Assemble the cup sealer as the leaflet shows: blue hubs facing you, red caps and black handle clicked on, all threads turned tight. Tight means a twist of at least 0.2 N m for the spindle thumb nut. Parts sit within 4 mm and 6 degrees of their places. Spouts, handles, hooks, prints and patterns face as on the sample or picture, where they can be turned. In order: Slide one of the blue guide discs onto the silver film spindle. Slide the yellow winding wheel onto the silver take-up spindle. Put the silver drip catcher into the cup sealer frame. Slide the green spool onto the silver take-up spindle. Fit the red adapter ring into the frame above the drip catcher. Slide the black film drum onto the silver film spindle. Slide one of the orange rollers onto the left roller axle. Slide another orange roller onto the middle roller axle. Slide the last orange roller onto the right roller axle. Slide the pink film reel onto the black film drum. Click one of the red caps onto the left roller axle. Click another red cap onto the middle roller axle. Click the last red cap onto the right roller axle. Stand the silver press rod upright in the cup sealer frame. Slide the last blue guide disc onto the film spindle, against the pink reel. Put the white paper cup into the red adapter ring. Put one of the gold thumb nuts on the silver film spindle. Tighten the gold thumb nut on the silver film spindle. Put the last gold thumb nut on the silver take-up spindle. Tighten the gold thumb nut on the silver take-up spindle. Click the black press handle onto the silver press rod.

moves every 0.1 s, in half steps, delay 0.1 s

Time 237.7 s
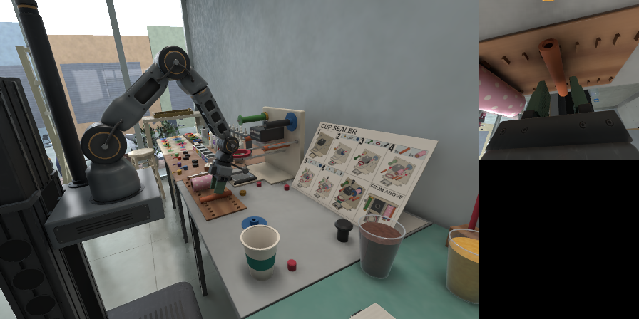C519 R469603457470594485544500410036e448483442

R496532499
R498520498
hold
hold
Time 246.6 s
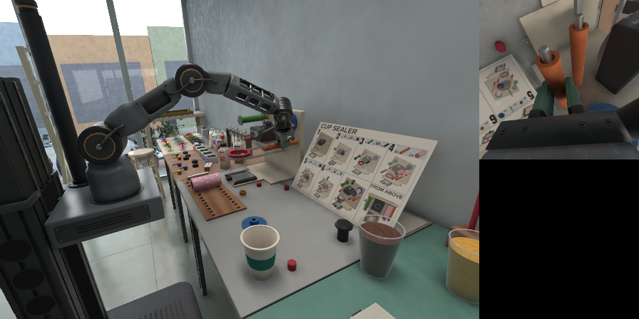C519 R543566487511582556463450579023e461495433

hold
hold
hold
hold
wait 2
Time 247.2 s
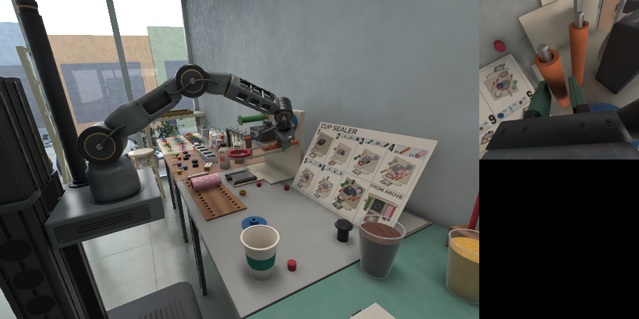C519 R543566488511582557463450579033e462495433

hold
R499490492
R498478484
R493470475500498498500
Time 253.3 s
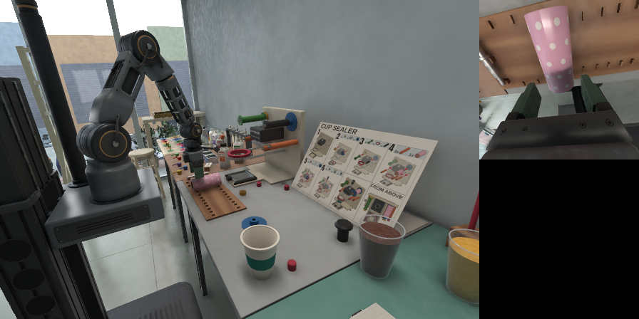C519 R446593482501600500544500410070e423469449

R500548502
R500548500
R500544500
R502532500
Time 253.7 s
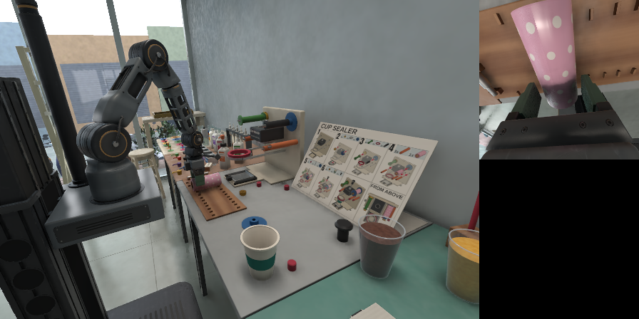C519 R446604482500600500544500410070e427476455

R500520500
hold
R500502500
hold
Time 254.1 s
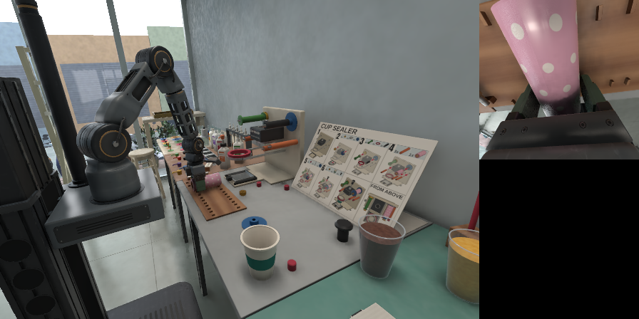C519 R446608482501600500544500410070e429478457

R500500500500500500479
hold
hold
hold
hold
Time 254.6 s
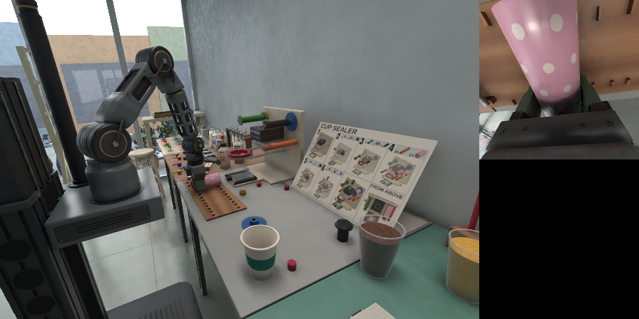C519 R446608482501600500544500410058e429478457

hold
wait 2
R500488500
R502472498
R506454497500502500500
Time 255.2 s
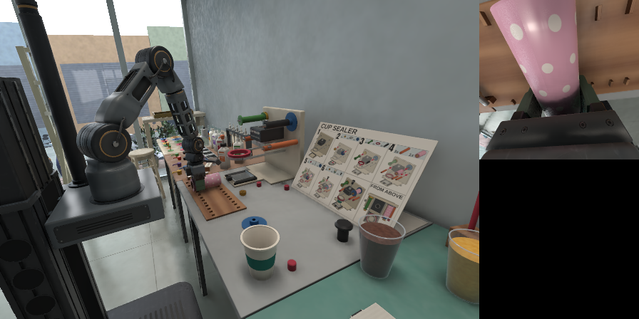C519 R446606482500600500544500410058e428476455

R513438492500504500500
R534426483496510502500
R553418473495514505500
R565416471497512504500
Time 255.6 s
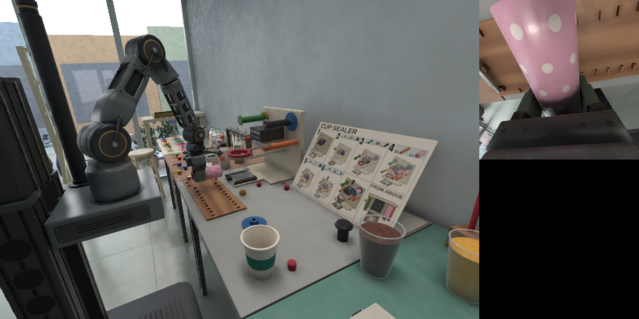C519 R452592479498600498539499408058e425468444

R567414473498508502500
R570414483500500502500
R572414493502494500500
R572414497503492496500
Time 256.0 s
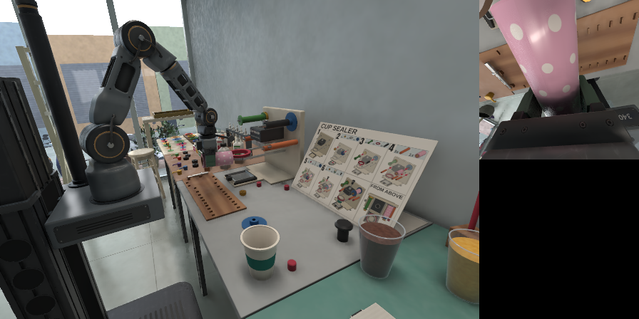C519 R467573474496600498536500407058e423463434

R568414495503490494500
R565418492501492496500
R561426492501496496500
R554444497501498496500
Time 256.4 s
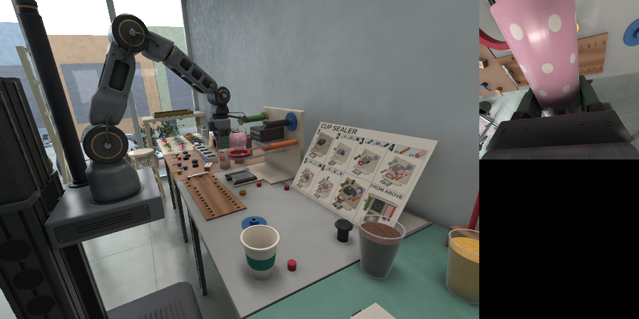C519 R481555473498600499541500409058e422462430

R545462502501498496500
R533480506
R521490507500500498500
R511496505
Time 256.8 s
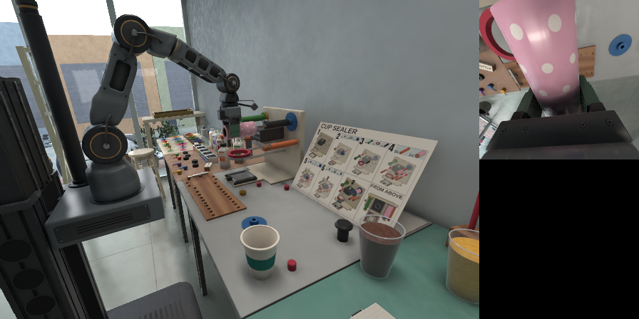C519 R490548473500600500542500409058e425463431

hold
hold
hold
hold
R508498503
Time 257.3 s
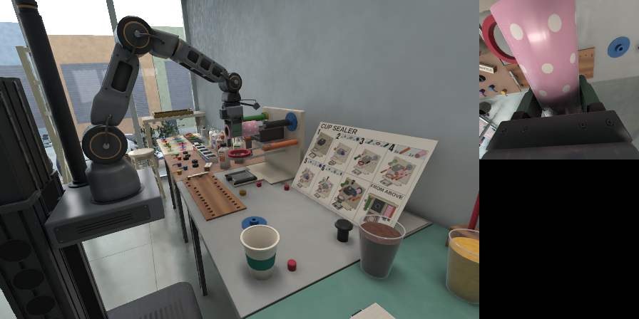C519 R491548474500600499542499409058e426463431

R517498506
R524498511
R528498515
R532496516502500498500
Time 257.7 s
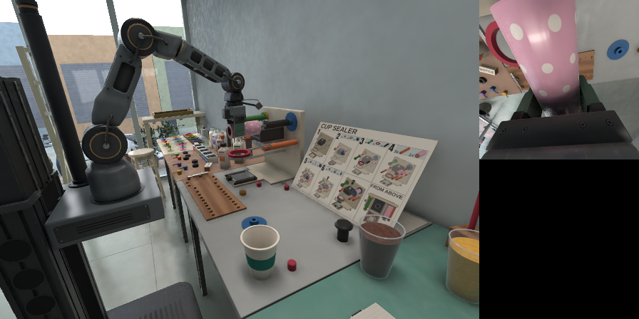C519 R495548475500600499542499409058e429466433

R534498516
R536498515
R541498517
R549498522
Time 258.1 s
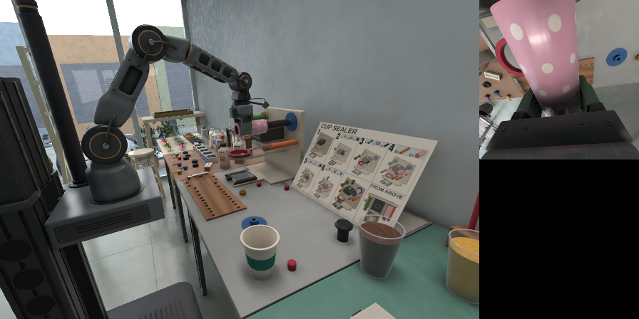C519 R503548479501600500542500409058e436470436

R560498527
R566498530
R569498531
R566496530
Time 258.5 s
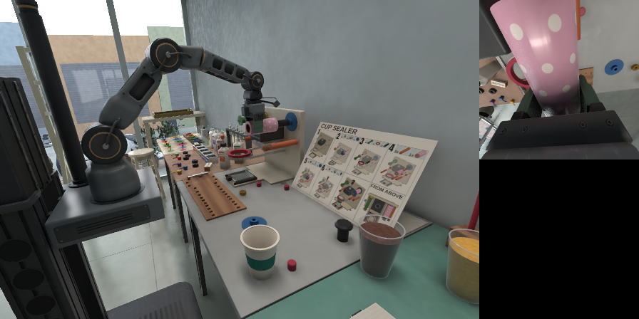C519 R516548485500600500542500409058e446481442

R564496528
R553496523
R539496519
R526496513
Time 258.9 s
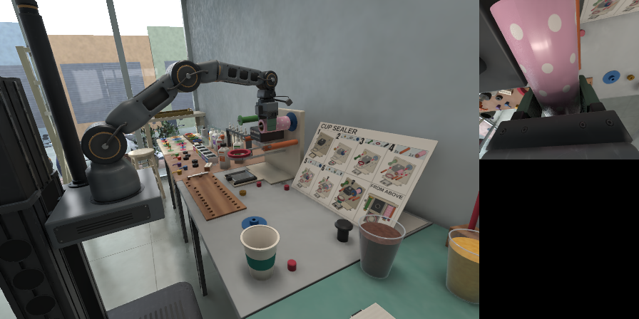C519 R528548490500600500542500409058e456496447

R515496508
R508496503
R502496502500500498500
hold
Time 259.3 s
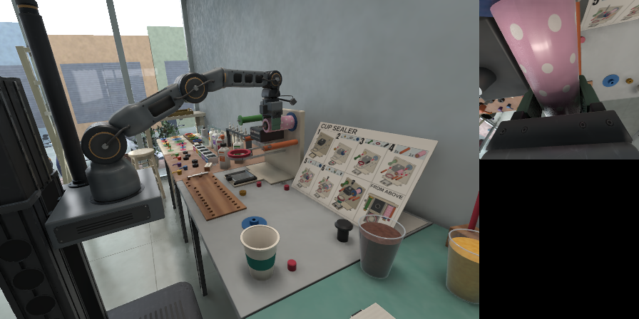C519 R531548492501600500542499409058e458501448

hold
R502500500500500500510
hold
hold
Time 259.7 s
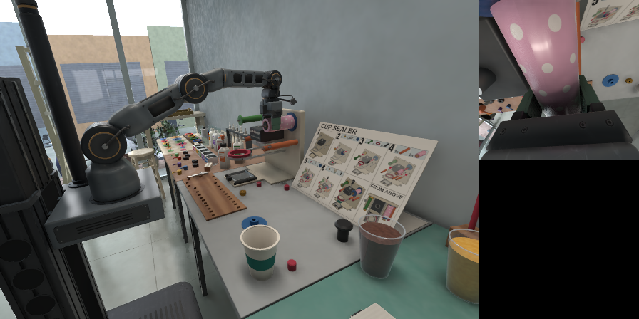C519 R531548492501600499542499409058e458501448

hold
hold
R498500500
hold
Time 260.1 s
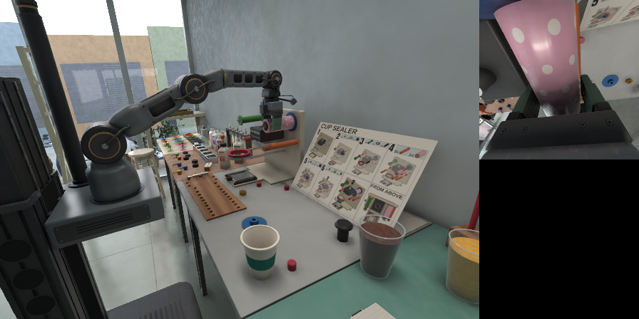C519 R531548492501600499542499409068e458501448

hold
hold
R500490500
R500476500
R500464500
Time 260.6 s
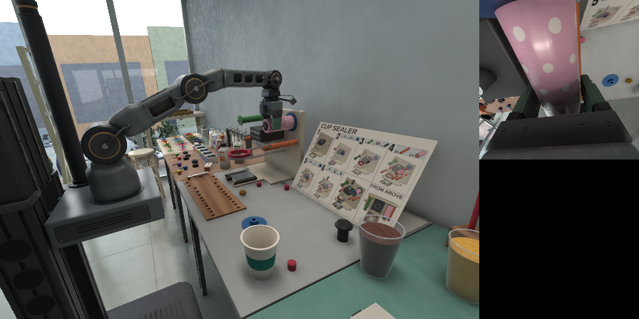C519 R531547492501600499542499409068e458501448

R501458496502500500467
R512454482506502499500
R521456463514502498500
R532468437520500495500
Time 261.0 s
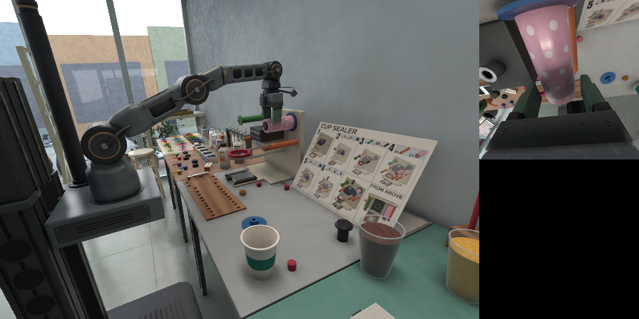C519 R533537489501600503541502409068e459500445

R536480421523496493500
R534516419519490493500
R529552428513486494500
R529576440507486493500
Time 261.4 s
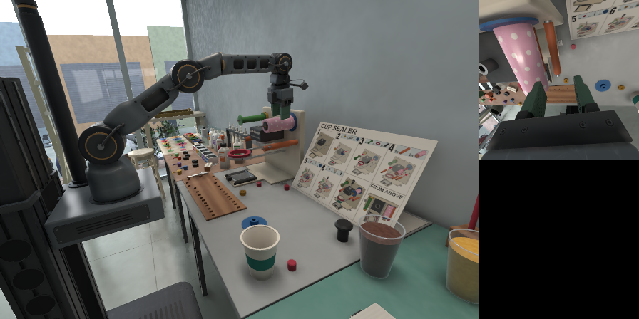C519 R540537473505598518546514412040e458490433

R529584446503490492500
R530590454503494490500
R531592458500496488500
R529592460498496488500
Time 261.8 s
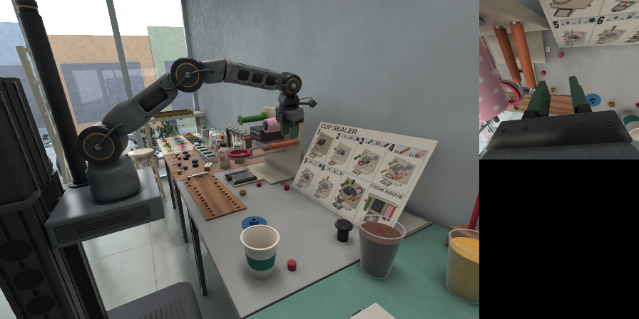C519 R547556462510597522553513416035e462493429

R528594466498496488500
R521598477498492486500
R511598494496486486500
R495590525494478489500
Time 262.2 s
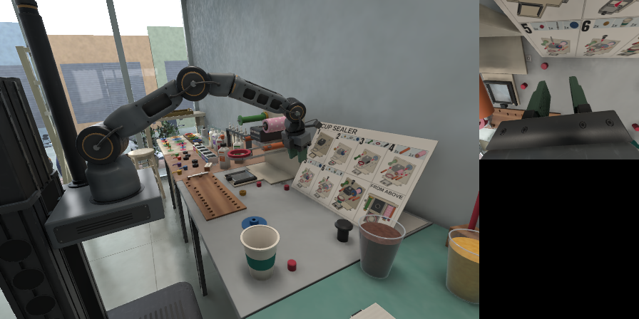C519 R552577455518596521559507420035e466500427

R480578551493470491500
R472562562493468495500
R470550562494470499500
R476542551496478501500
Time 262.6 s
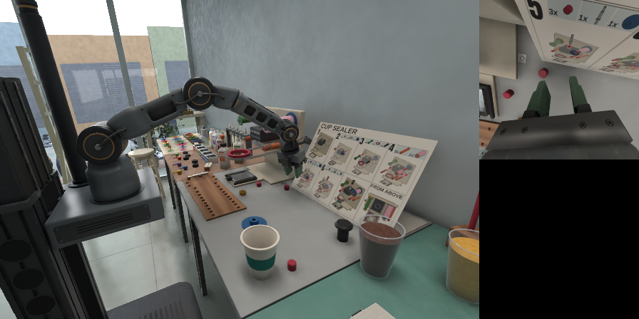C519 R548594466518596521575500434035e467507434

R483536537498484500500
R491526521
R497516508500498500500
R499510504
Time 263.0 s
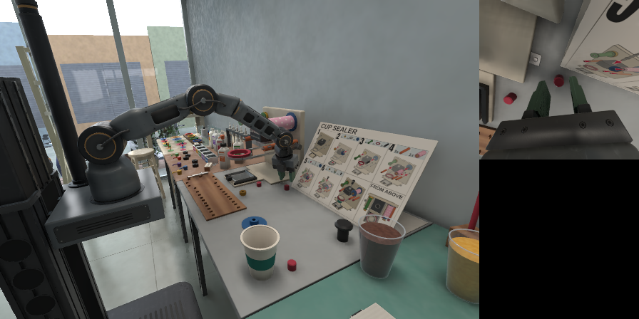C519 R544601473516597521582499442035e467511437

hold
hold
hold
hold
R500510500
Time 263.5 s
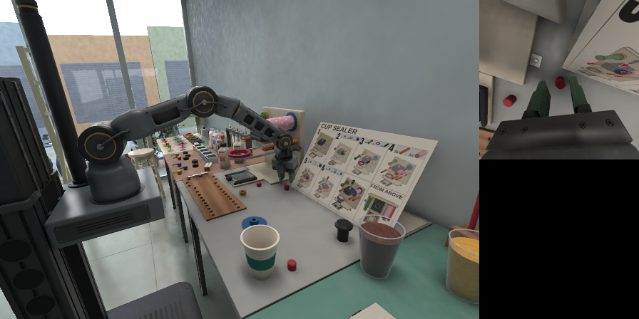C519 R544602474516597521582499442035e467511438

R502522502500498500500
R502532504
R502536504
R502530504
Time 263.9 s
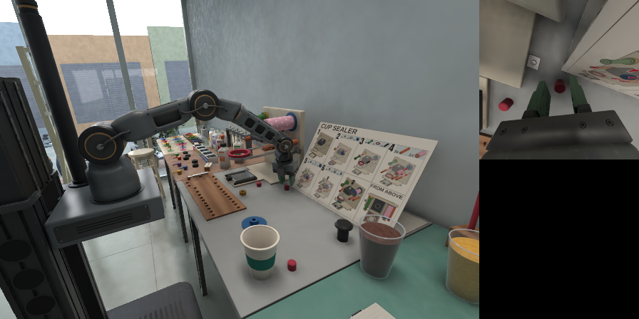C519 R545607474515597521582499443035e469516438

R502520502
hold
R500504500
hold
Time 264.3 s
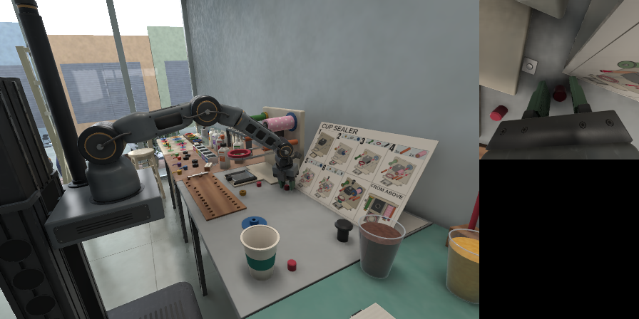C519 R545610475516597521582499443035e469518438

R500500500500500500476
hold
hold
hold
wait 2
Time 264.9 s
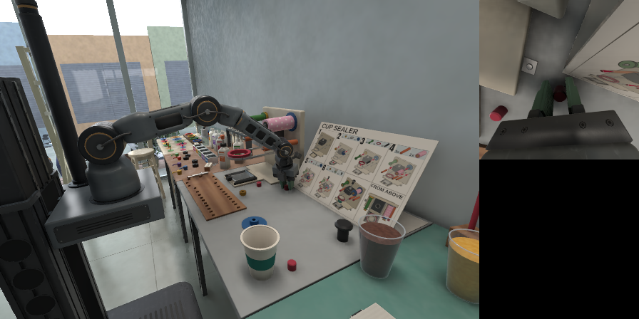C519 R545610475516597521582499443021e469518438

hold
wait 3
R500488500
R498474498
R486466486495498505500
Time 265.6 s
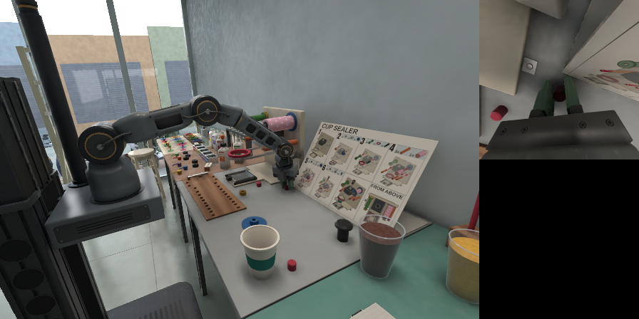C519 R545609475516597521582499443021e468516438

R472464469487498510500
R455466447480494515500
R436472428472492518500
R427476417468492520500
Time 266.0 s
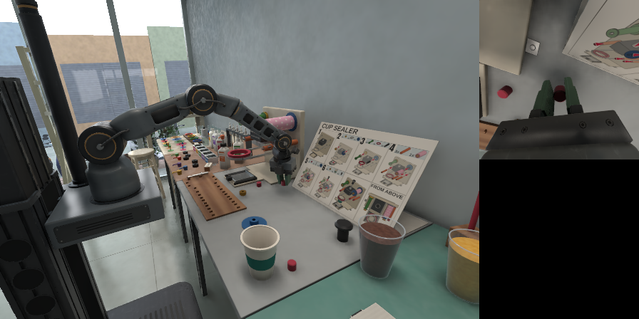C519 R538601466508599510584499446021e465504436

R422474415466492520500
R422470415466492520500
R421468417466492519500
R421464419468490516500
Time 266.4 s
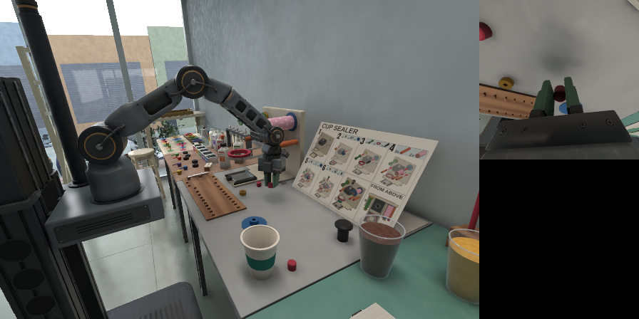C519 R523596450495599489587498450021e461495433

R421460421468490514500
R422452425465490513500
R425448431467488510500
R426438445468486504500
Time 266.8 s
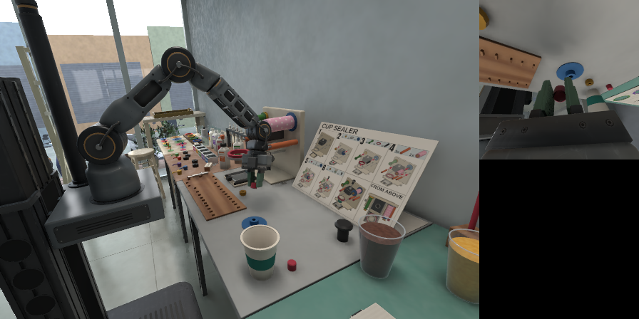C519 R504585431487591462591495459021e451480430

R429432463473484495500
R446440505488482483500
R466458547503480475500
R479478573517482476500
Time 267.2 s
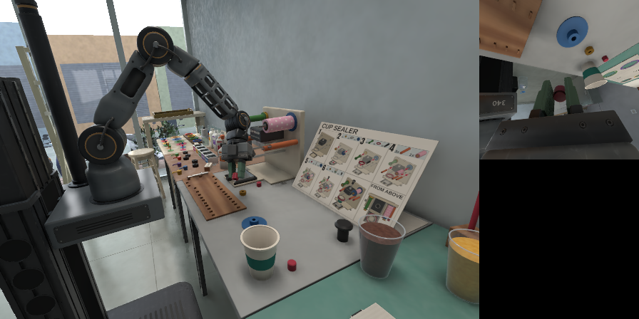C519 R491572428500586449594483472021e435467429

R483496585525484479500
R482510591530486482500
R476518594534486485500
R467524591535486489500
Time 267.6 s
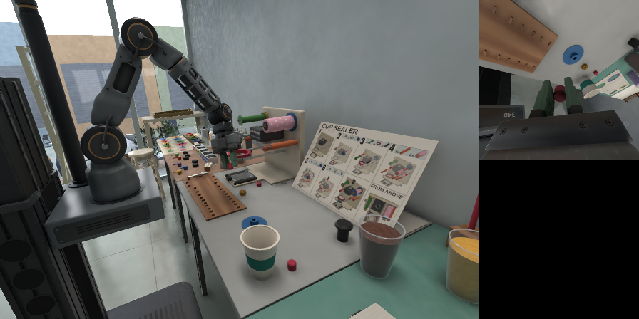C519 R487571444518591464594473479021e428464431

R459528588537486491500
R450532585538486495500
R444534582538486497500
R442534578538486499500
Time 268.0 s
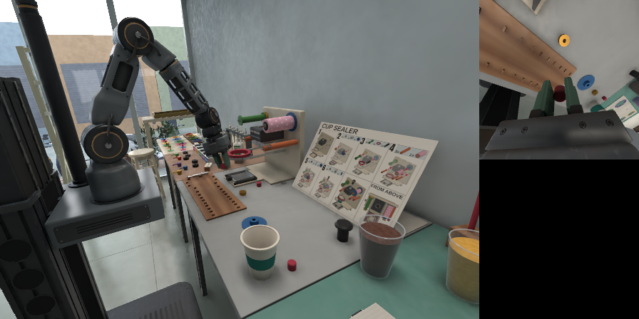C519 R477578466527596495594473482021e423463435

R443530576538488499500
R447526573540490499500
R451522573540492499500
R457518572538494499500
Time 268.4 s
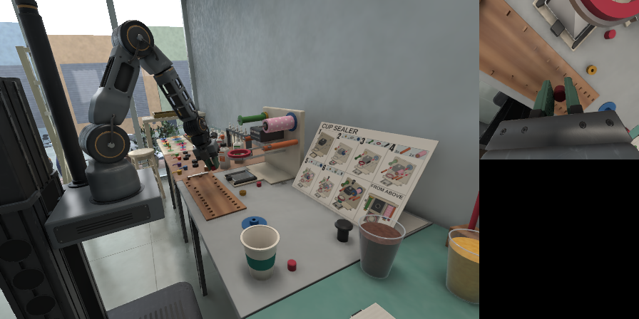C519 R465584482527593525596477483021e422464439

R465512571538494497500
R477504572539496493500
R489498570539498489500
R501492568537500487500
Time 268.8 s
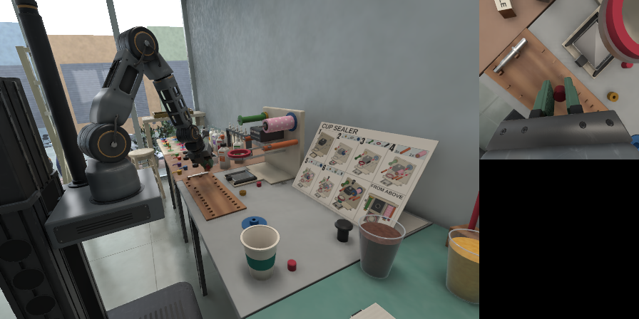C519 R458586498528581551596479480021e423468446

R511488569536504485500
R523484566536506481500
R530480563533506478500
R536478558529508476500
